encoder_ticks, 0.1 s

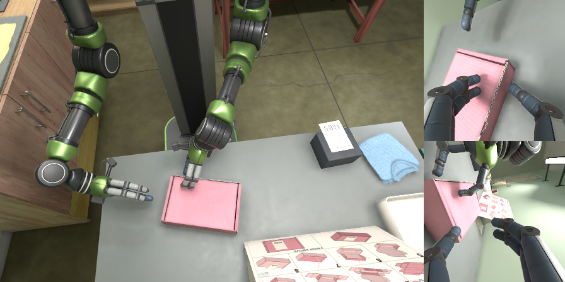R joints 20 3 82 45 -91 -93, 512 -150 171, 29 95 -8, 9 5 99, 54, tips 0 -67 145, 12 4 144, -12 4 145. L joints -25 -3 92 26 -90 11, 445 -38 72, 46 -46 -76, -87 -5 -49, 47, tips 0 33 145, 12 -32 146, -12 -30 146. Torso joints 757. Base. Camera 708 51 819, -46 1 -89, 12 99 -5
2281,2084,2979,2564,1009,991,54,0,-67,145,12,4,144,-12,4,145,1760,2009,3096,2342,1025,2179,47,0,33,145,12,-32,146,-12,-30,146,757,0,0,2048

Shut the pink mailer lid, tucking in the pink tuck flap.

2259,2082,3032,2499,973,1120,54,0,-67,145,12,3,143,-12,4,145,1762,2014,3080,2342,1024,2177,46,0,33,145,12,-32,146,-12,-26,146,757,0,0,2048
